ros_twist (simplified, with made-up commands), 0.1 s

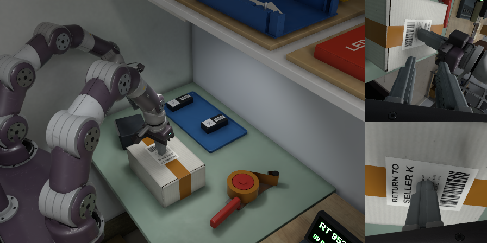R 468 -9 119, 12 4 -99, -21 98 2, 0. L 487 137 235, -11 -80 -58, -8 -58 81, 30. Base. Camera -114 -816 1027, 51 60 -62, 74 -67 -4

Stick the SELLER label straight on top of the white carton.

right_twist: {linear: {x: 0.013, y: 0.019, z: 0.056}, angular: {x: 0.00, y: 0.00, z: 0.00}}
right_gripper: {position: 0.000}
left_twist: {linear: {x: 0.004, y: 0.001, z: -0.002}, angular: {x: 0.00, y: 0.00, z: 0.00}}
left_gripper: {position: 0.030}
cmd_vel: {linear: {x: 0.000, y: 0.000}, angular: {z: 0.00}}
